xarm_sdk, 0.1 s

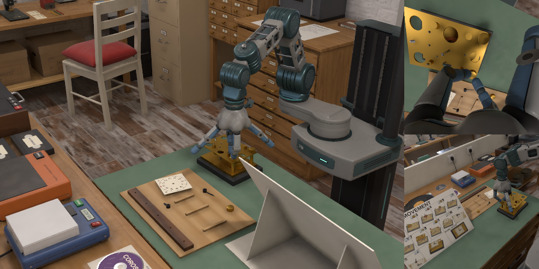R 473 -18 927, 0 0 -100, 40 92 0, 9, tips 0 -14 158, 124 0 138, 0 14 157, -124 0 138. Base. Camera 1292 1094 1725, -47 -75 -47, -84 54 -1
arm.set_servo_cartesian([473.0, -18.1, 926.9, -179.9, 0.2, 156.4])
arm.set_gripper_position(47)
arm.move_thumb(0.0, -14.0, 157.7)
arm.move_index(124.2, 0.0, 137.6)
arm.move_middle(0.0, 13.8, 157.2)
arm.move_ring(-124.2, 0.0, 138.0)
base.move(0.0, 0.0, 0.0)

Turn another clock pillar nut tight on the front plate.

arm.set_servo_cartesian([472.6, -17.8, 926.9, -179.9, 0.2, 184.1])
arm.set_gripper_position(48)
arm.move_thumb(0.0, -13.9, 157.7)
arm.move_index(123.8, 0.0, 137.9)
arm.move_middle(0.0, 13.9, 157.1)
arm.move_ring(-123.9, 0.0, 138.3)
